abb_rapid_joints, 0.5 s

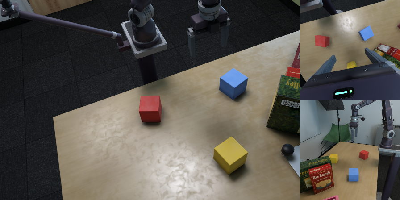R joints -35 14 0 102 0 64 35, 414 158 359, 0 0 -100, 0 100 0, 110. Camera 1101 -191 1041, -63 9 -77, 32 94 -15
MoveAbsJ [-35.2,14.5,0.1,102.1,-0.1,63.5,35.3], vmax, fine, tool0;
g_MoveTo 110.0;

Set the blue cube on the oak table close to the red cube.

MoveAbsJ [-39.8,29.1,4.7,100.6,0.6,55.1,35.6], vmax, fine, tool0;
